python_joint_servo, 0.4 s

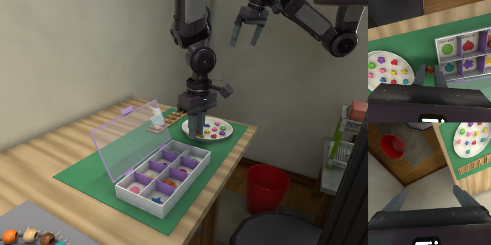R joints 0 13 -34 133 2 -114 49, 377 -74 1066, 26 -4 -97, 25 97 2, 110. L joints 68 64 -115 110 -50 -24 122, 322 298 849, 0 0 -100, 15 99 0, 20. Torso joints 871. Camera -19 819 1169, 54 -73 -42, -79 -61 3
right.servo_j([-0.006, 0.233, -0.588, 2.323, 0.027, -1.986, 0.860])
right.gripper.move(0.110)
left.servo_j([1.192, 1.113, -2.009, 1.920, -0.873, -0.414, 2.124])
left.gripper.move(0.020)
torso.move(0.871)

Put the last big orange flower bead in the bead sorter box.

right.servo_j([-0.007, 0.233, -0.585, 2.322, 0.028, -1.985, 0.858])
left.servo_j([1.154, 1.423, -2.008, 1.945, -0.771, -0.355, 1.991])
left.gripper.move(0.000)
